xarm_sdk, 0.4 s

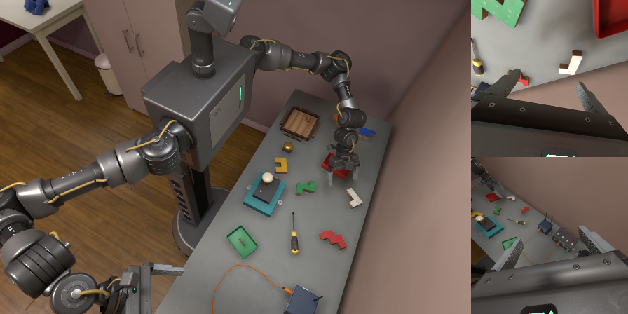R 325 -519 507, 71 48 -52, 68 -65 33, 110. L 585 222 127, 35 -34 -87, 71 71 1, 110. Base. Camera 460 -535 1173, -27 49 -83, 86 50 2
right.set_servo_cartesian([325.2, -519.3, 507.0, 147.6, -51.8, 73.0])
right.set_gripper_position(850)
left.set_servo_cartesian([585.2, 221.6, 126.9, 179.2, 29.1, 134.6])
left.set_gripper_position(850)
base.move(0.0, 0.0, 0.0)

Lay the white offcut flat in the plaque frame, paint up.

right.set_servo_cartesian([325.0, -519.0, 507.2, 147.6, -51.8, 73.0])
left.set_servo_cartesian([578.4, 242.7, 98.8, 179.8, 25.1, 144.1])
